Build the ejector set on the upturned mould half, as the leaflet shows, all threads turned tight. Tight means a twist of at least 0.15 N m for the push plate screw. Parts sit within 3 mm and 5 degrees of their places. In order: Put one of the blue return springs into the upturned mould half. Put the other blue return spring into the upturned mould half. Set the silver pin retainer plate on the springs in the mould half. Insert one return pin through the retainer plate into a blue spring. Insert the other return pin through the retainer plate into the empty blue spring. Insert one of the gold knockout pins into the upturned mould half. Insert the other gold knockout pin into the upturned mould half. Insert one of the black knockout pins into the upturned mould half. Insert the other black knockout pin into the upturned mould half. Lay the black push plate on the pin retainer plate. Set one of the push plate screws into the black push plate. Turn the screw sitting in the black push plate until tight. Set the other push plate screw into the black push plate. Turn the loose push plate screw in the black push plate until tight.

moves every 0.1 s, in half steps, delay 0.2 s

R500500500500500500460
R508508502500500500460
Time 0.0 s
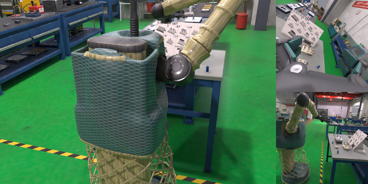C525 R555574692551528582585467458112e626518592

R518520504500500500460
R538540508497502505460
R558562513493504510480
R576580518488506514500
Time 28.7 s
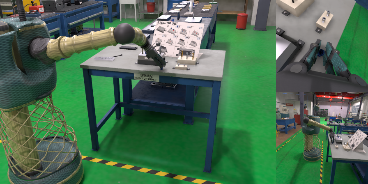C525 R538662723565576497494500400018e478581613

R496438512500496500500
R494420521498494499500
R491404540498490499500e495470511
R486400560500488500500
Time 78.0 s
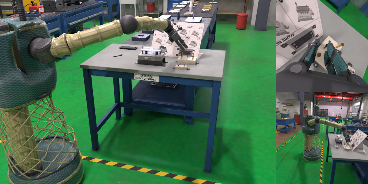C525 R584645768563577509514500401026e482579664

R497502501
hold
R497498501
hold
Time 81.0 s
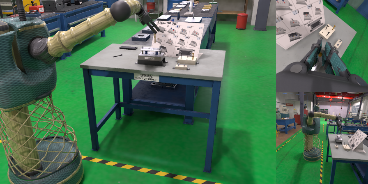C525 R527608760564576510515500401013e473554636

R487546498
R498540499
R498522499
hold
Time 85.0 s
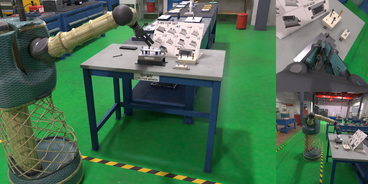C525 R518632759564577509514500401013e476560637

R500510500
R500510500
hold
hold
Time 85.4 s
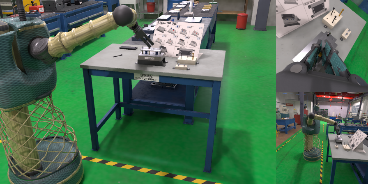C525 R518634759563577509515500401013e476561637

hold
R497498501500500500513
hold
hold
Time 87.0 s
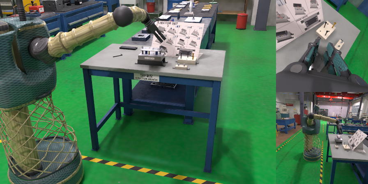C525 R543623756563577509514499401026e476561636

R607508486
R606512488
R606516488
R604520489
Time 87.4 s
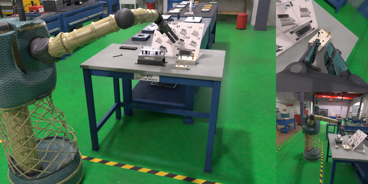C525 R566625753563577509514499401026e478566640

R602526488
R597538490
R587552492
R566558493
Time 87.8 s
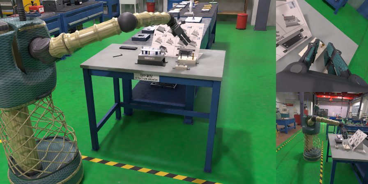C525 R589630751563577509514500401026e481572649

R536558495
R512550499
R502540501
R499526502
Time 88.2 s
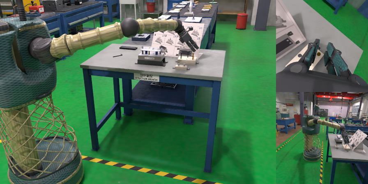C525 R601642749563577509514499401026e483582657

R497510501
R497500501
hold
hold
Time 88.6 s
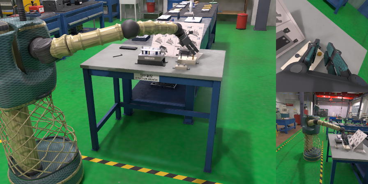C525 R602647749564577509514499401026e484584657

hold
R497498501500500500474
hold
hold
hold
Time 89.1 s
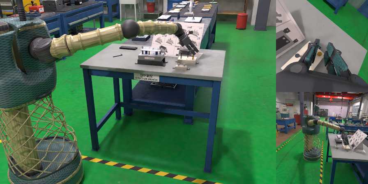C525 R602647749564577509514500401024e484584657

hold
hold
R500484500
R500470500
R497460501
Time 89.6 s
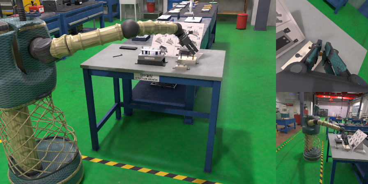C525 R602646749564577509514500401013e484584657

R495458502
R490450502
R480440504
R458430508
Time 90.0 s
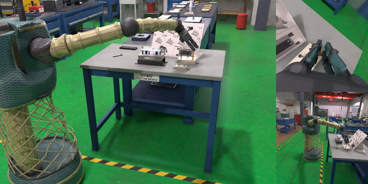C525 R601639750564577509514500401013e483581657

R434430512
R417436515e489462459
R411446518e486464460
R406456518
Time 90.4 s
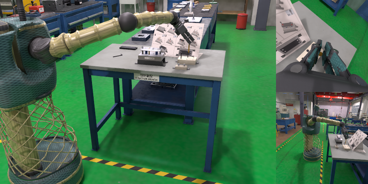C525 R588623752564576509514500401013e480571650

R403460519
R401464520
R399468519
R399472519
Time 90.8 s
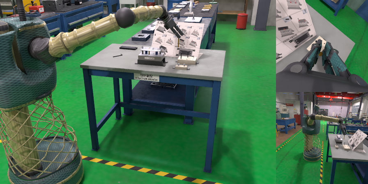C525 R570615755564576509515500401013e478565644

R397474518
R397478518
R396484520
R403494519
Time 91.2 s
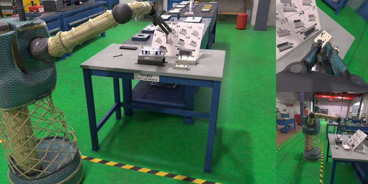C525 R548609758564576509514500401013e475558639

R413506517
R438524512
R468540506
R487544503
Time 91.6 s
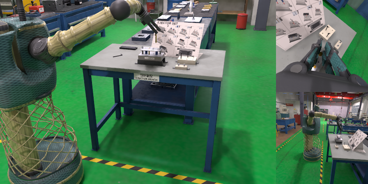C525 R529609762564576509515500401013e473553639

R496536503e509518500
R497520501
hold
hold
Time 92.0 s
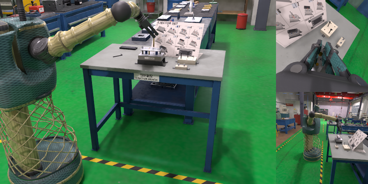C525 R527617762564576509514499401013e474555639

hold
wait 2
R500500500502500501500
R500502500
R500506500
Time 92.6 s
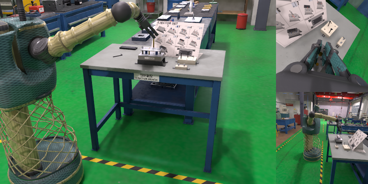C525 R527617762564576509514500401013e474556639

R499508502
R497510501
R497510501
R498510499
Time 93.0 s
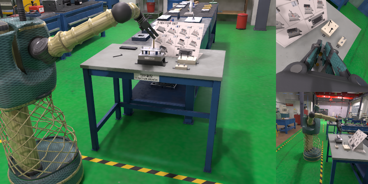C525 R527619762564577510514500401013e474557639

R499510502
R499512502
R499512502
R499510502
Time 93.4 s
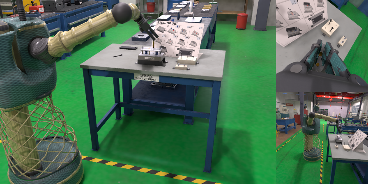C525 R527621762564577509514500401013e475557639

R499510502
R499510502
R499510502
R499508502
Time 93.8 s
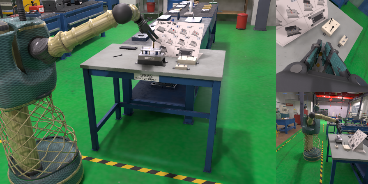C525 R527624763564577509514500401013e475559640

R499510502
R499510502
R497510501
R497510501
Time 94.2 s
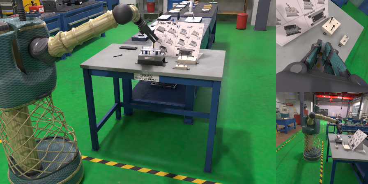C525 R527626763564577509514500401013e475559640

R497512501
R499512502
R499510502
R499510502
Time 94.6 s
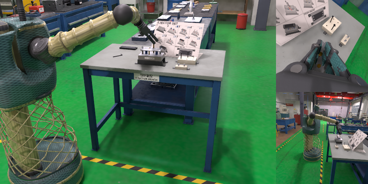C525 R527629763564576509514500401013e476560641

R497510501
R497510501
R500510500
R500510500
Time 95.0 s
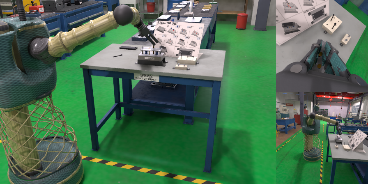C525 R527632763564576509514500401013e476561641

R499510502
R497510501
R497510501
hold
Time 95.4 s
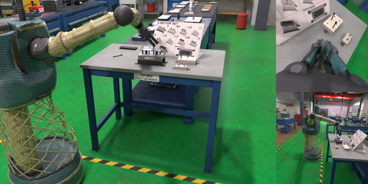C525 R527634763563577509514500401013e477562641

hold
hold
R499498502500500500513
hold
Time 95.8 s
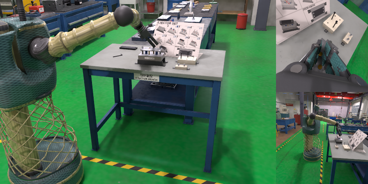C525 R527635763564577509514500401013e477562641

hold
hold
R498492499
R498476499
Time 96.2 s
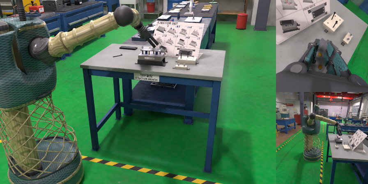C525 R527635763564577509514500401026e477562642

R504460500
R516450499
R540454495
R571468493
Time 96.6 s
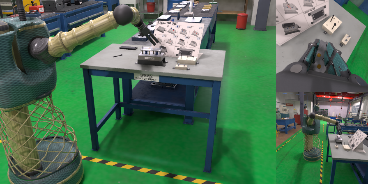C525 R527629763564577510515500401026e476560641

R594484491
R601498490
R602508488
R602514488
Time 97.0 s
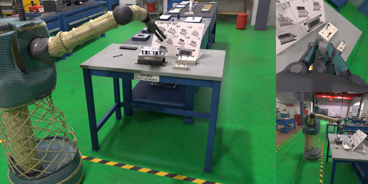C525 R544623761563577509514500401026e476560641

R597524488
R595534489
R585546491
R572560494
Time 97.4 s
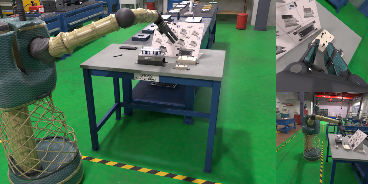C525 R566627759563577509514500401026e478565645

R548566497
R523562498e512538508
R504550500e508528502
R500536500
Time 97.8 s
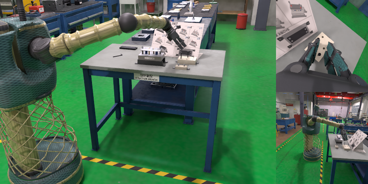C525 R580640757563577509514500401026e481573651

R497522501
R497510501
hold
hold
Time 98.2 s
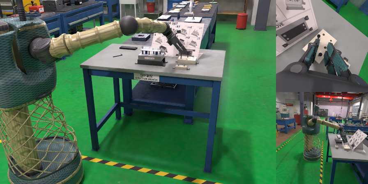C525 R580647757563577509514500401026e482578651

R497500501500500500474
hold
R500498500
R500498500
hold
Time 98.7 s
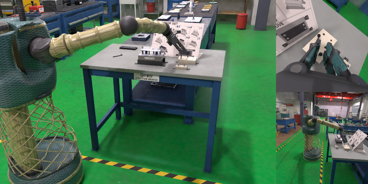C525 R580647757563577509514500401011e482578651

hold
R497486501
R497472501
R498462499
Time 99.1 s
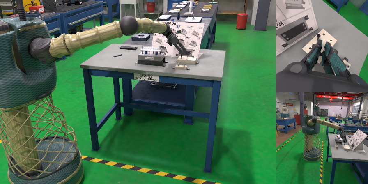C525 R580647757563577509514500401011e482578651

R498458499
R495450502
R485440504
R463430506
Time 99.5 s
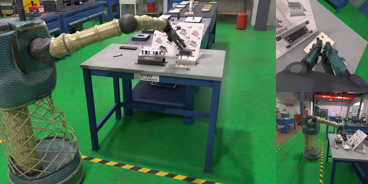C525 R580639757563577510514500401011e482575650

R442424509
R425430512
R415440514
R411450514
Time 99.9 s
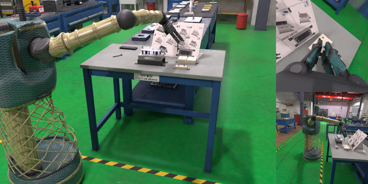C525 R571624758564576510515501401011e479568647

R406454514
R403460515
R403464516
R400470517
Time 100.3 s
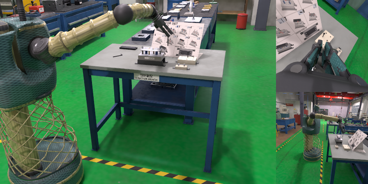C525 R551614761564576510514501401011e476560642

R398476516e489478495
R405488515
R417504515
R444526510
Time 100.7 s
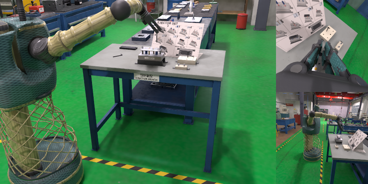C525 R530608764564576510514501401011e473554640

R469540505
R488544501
R497536501
R499520502
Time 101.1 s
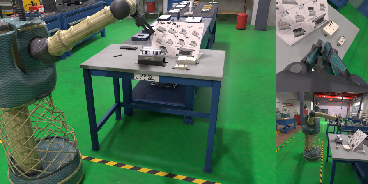C525 R520613765564576509514500401011e472552641

hold
hold
hold
hold
hold
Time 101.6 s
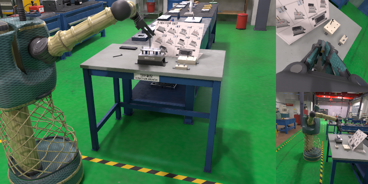C525 R520617765564577509514500401011e473554642

hold
R497500501
R497504501
R497508501
R498510499
R498510499
R500510500500498500500
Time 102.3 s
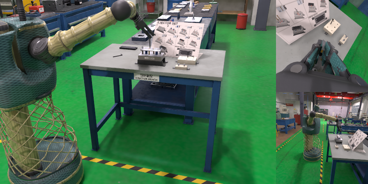C525 R519618765564577509514500401011e473554642

R499510502
R497510501
R498510499
R500510500
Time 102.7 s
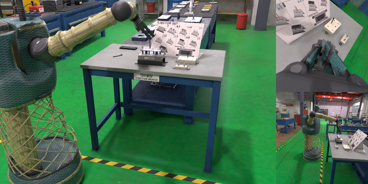C525 R520621765563577510515500401011e474555642

R500510500
R499510502
R497510501
R498510499
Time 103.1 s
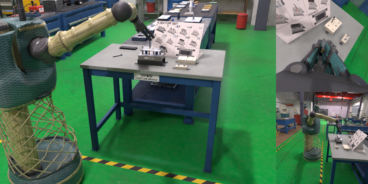C525 R520623765563577510515500401011e474556642

R498512499
R500512500
R500510500
R498510499
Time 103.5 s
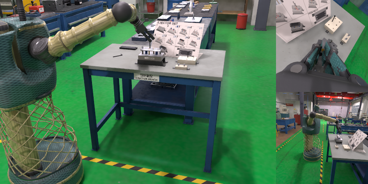C525 R519626765563577510515500401011e475557642

R498510499
R499510502
R499510502
R497510501
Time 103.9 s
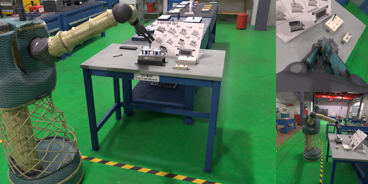C525 R520628765564577510515500401011e475558642

R498508499
R500508500
R499510502
R499512502
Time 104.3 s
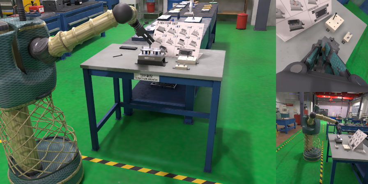C525 R520630765564577510515500401011e475558643

R497510501
R498510499
R498510499
R500510500
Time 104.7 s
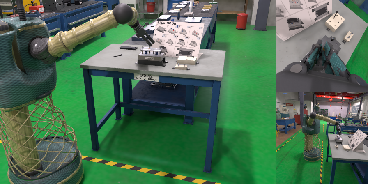C525 R520633765563577510515500401011e476559643

R499508502
hold
hold
hold
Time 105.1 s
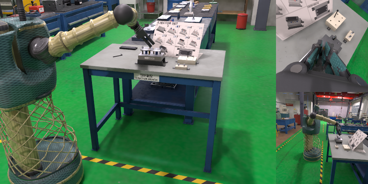C525 R520635765563577510515500401011e476560643

R498498499500500500515
hold
hold
hold
R499490502
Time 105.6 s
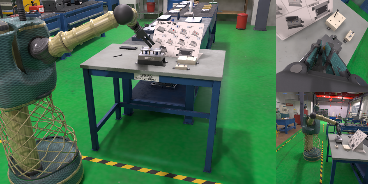C525 R520635765563577510515500401022e476560643

R499472502
R509458500
R524452501
R551458501
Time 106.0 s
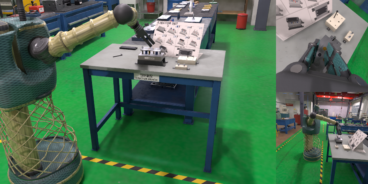C525 R520633765563577510515500401026e476559643

R582470501
R604484498e509518509
R609494496e511524514
R611500497e512524521
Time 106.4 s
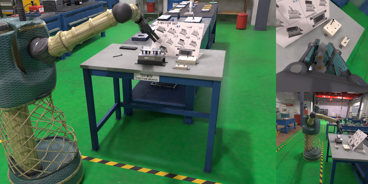C525 R531624765563577510515500401026e475558643

R612504500e511526528
R609510501
R610514499
R608520498
